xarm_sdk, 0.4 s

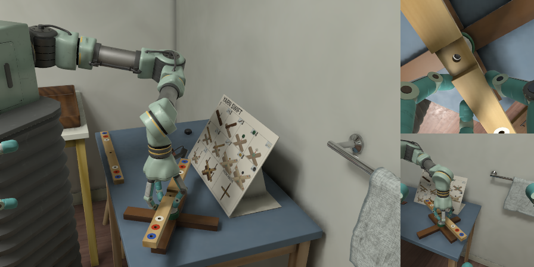R 390 -200 1168, 43 90 -7, 82 -42 -39, 142, tips 0 -82 147, 71 41 147, -71 41 147. L 464 182 873, 3 2 -100, 95 30 3, 36, tips 0 31 147, 20 -12 145, -19 -13 145. Base. Camera 929 -554 1477, -40 82 -42, 89 45 2
right.set_servo_cartesian([390.4, -200.0, 1168.1, -100.2, -66.7, -16.4])
right.set_gripper_position(850)
right.move_thumb(0.0, -81.8, 146.7)
right.move_index(70.7, 40.8, 146.7)
right.move_middle(-70.7, 40.8, 146.7)
left.set_servo_cartesian([464.3, 181.8, 873.4, 178.0, -0.7, 107.5])
left.set_gripper_position(215)
left.move_thumb(0.0, 31.4, 146.8)
left.move_index(20.1, -12.0, 145.0)
left.move_middle(-19.4, -12.5, 145.1)
base.move(0.0, 0.0, 0.0)

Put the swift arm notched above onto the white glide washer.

right.set_servo_cartesian([390.5, -199.9, 1168.1, -100.2, -66.7, -16.3])
left.set_servo_cartesian([464.7, 181.9, 864.5, 177.9, -0.8, 107.5])
left.set_gripper_position(125)
left.move_thumb(0.0, 9.5, 137.8)
left.move_index(15.8, 1.8, 140.6)
left.move_middle(-15.2, 2.5, 140.7)
